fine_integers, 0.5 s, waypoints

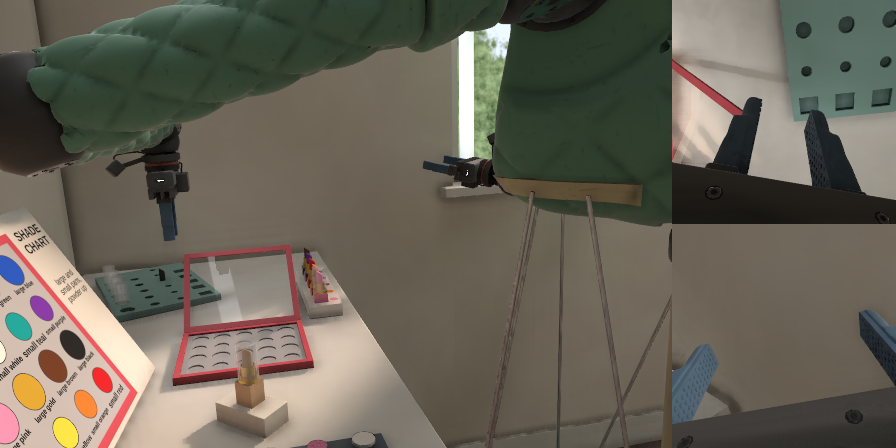R 510 -449 1004, 99 -2 17, -2 -100 1, 110. L 761 229 940, -1 0 -100, 71 -70 -1, 35. Base. Camera -110 883 1155, 57 -79 -20, -82 -58 -5
50999,-44857,100383,20078,-62,23853,11000,76050,22859,93967,-28947,-12133,160,3492,0,0,0

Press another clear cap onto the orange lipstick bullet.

51000,-44862,100375,20076,-60,23857,11000,87007,27911,86738,-28961,-12152,27,3492,4,-7,0
